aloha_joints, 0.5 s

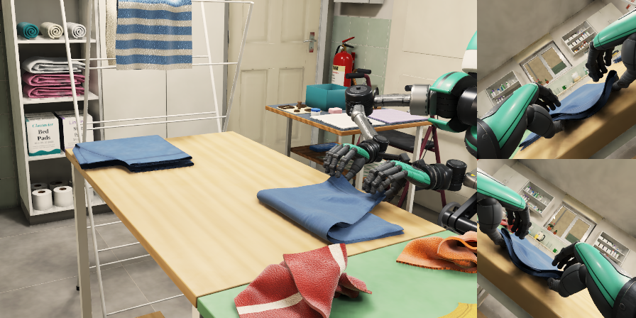R joints 102 56 -101 118 -22 -49 106, 660 -100 34, 76 21 -62, 59 18 79, 27, tips 15 26 124, 21 67 125, 4 68 125, -13 68 121, -28 70 109. L joints 73 40 -70 113 -21 -54 82, 666 30 36, 77 -19 -61, -59 14 -79, 27, tips 15 -26 124, 21 -68 125, 4 -68 125, -13 -68 122, -27 -70 109. Torso joints 105. Base. Camera 1565 903 478, -49 -82 -29, -86 50 3
[1.277, 0.692, -1.215, 1.974, -0.361, -0.939, 1.425, 0.28, 0.015, -0.026, 0.124, 0.021, -0.068, 0.125, 0.004, -0.068, 0.125, -0.013, -0.068, 0.122, -0.027, -0.070, 0.109, 1.783, 0.975, -1.771, 2.057, -0.384, -0.848, 1.851, 0.28, 0.015, 0.026, 0.124, 0.021, 0.067, 0.125, 0.004, 0.068, 0.125, -0.013, 0.068, 0.121, -0.028, 0.070, 0.109, 0.105, 0.000, 0.000, 0.000]

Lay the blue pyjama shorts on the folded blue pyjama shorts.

[1.264, 0.730, -1.234, 2.064, -0.373, -0.996, 1.433, 0.32, 0.015, -0.025, 0.124, 0.021, -0.069, 0.125, 0.004, -0.069, 0.125, -0.013, -0.069, 0.122, -0.028, -0.071, 0.109, 1.772, 1.014, -1.777, 2.145, -0.392, -0.897, 1.833, 0.32, 0.015, 0.025, 0.124, 0.021, 0.069, 0.125, 0.004, 0.070, 0.125, -0.013, 0.069, 0.121, -0.028, 0.072, 0.109, 0.105, 0.000, 0.000, 0.000]
